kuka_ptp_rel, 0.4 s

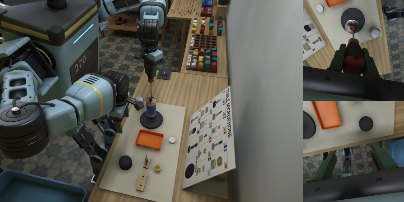R joints 119 53 -114 131 -89 76 -105, 335 -220 252, 0 -1 -100, 3 -100 1, 74. L joints 119 18 -100 106 -76 81 -37, 390 25 330, 1 -1 -100, -85 53 -1, 31. Torso joints 501. Base. Camera 582 -687 889, -18 68 -71, 97 24 -2

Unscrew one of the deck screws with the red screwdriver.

R: PTP_REL {A1 -0.19, A2 -0.03, A3 -0.11, A4 -0.14, A5 -0.07, A6 -0.11, A7 -0.11}
L: PTP_REL {A1 -3.23, A2 0.34, A3 3.25, A4 -0.21, A5 -2.43, A6 3.34, A7 -47.12}
L: GRIP(0.0)
